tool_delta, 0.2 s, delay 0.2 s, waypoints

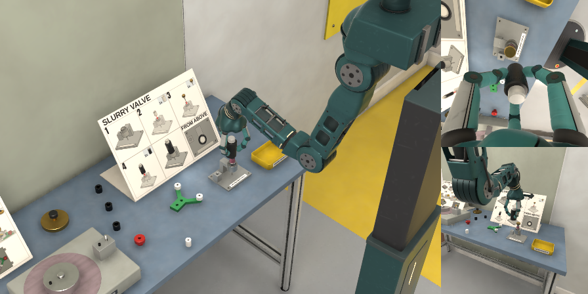R 34 1328 1549, 0 100 0, 53 0 -85, 30, tips 0 -21 151, 22 13 152, -20 11 152. Base. Camera 1497, 0 65 76, 100 0 0

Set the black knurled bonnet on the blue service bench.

R449563540500500508485t500527483i462479472m537480471 B500500500
